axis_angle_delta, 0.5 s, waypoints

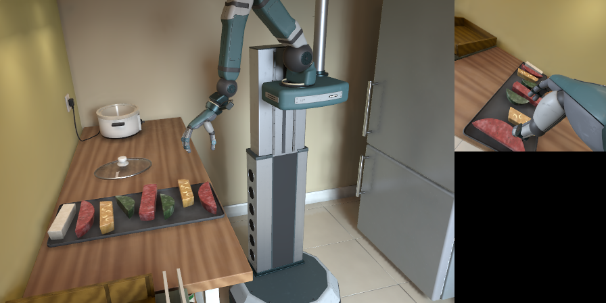R 137 -428 226, 22 -4 -97, -17 -99 0, 70, tips 15 5 124, 21 89 125, 4 90 125. Base. Camera 1324 -736 711, -87 30 -38, 34 94 -4

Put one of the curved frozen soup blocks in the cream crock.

position: 0.0 0.0 -12.5; rotation: -0.25 -0.77 0.58 0.1; gripper: 7.0; thumb: 0.0 0.0 0.0; index: 0.0 0.0 0.0; middle: 0.0 0.0 0.0
base: 0.0 0.0 0.0
